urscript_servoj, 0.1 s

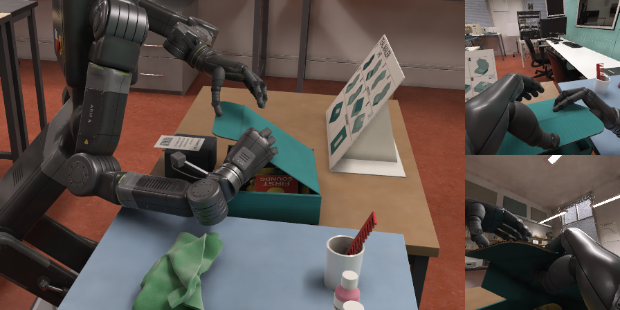R joints -16 11 56 101 131 -82 -51, 276 -398 938, 59 78 -21, 53 -18 83, 3, tips 16 32 124, 22 49 125, 4 50 123, -12 49 122, -28 49 109. L joints 68 -17 -89 105 11 -73 107, 257 -337 994, -3 -67 -75, -89 36 -29, 80, tips 15 1 124, 21 -94 126, 4 -94 125, -13 -95 122, -27 -94 107. Torso joints 283. Base. Camera -210 -1507 1468, 33 84 -43, 94 -35 3
servoj([-0.2836, 0.1884, 0.9833, 1.7706, 2.2787, -1.4243, -0.8835]) # right
rq_move(248) # right
set_thumb([0.016, 0.032, 0.124]) # right
set_index([0.022, 0.049, 0.125]) # right
set_middle([0.004, 0.050, 0.123]) # right
set_ring([-0.012, 0.049, 0.122]) # right
set_little([-0.028, 0.049, 0.109]) # right
servoj([1.1927, -0.2890, -1.5478, 1.8363, 0.1932, -1.2668, 1.8632]) # left
rq_move(44) # left
set_thumb([0.015, 0.001, 0.124]) # left
set_index([0.021, -0.094, 0.126]) # left
set_middle([0.004, -0.094, 0.125]) # left
set_ring([-0.013, -0.095, 0.122]) # left
set_little([-0.027, -0.094, 0.107]) # left
set_torso([0.283])
set_base([0.000, 0.000, 0.0000])

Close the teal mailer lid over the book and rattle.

servoj([-0.2842, 0.1931, 0.9804, 1.7727, 2.2740, -1.4227, -0.8798]) # right
rq_move(255) # right
set_thumb([0.018, 0.059, 0.113]) # right
set_index([0.020, 0.033, 0.118]) # right
set_middle([0.005, 0.046, 0.122]) # right
set_ring([-0.012, 0.044, 0.119]) # right
set_little([-0.027, 0.049, 0.109]) # right
servoj([1.1997, -0.2915, -1.5381, 1.8372, 0.2018, -1.2704, 1.8558]) # left
rq_move(38) # left
set_thumb([0.012, 0.002, 0.124]) # left
set_index([0.021, -0.095, 0.125]) # left
set_middle([0.004, -0.093, 0.125]) # left
set_little([-0.027, -0.096, 0.107]) # left
set_base([0.000, 0.000, 0.0003])
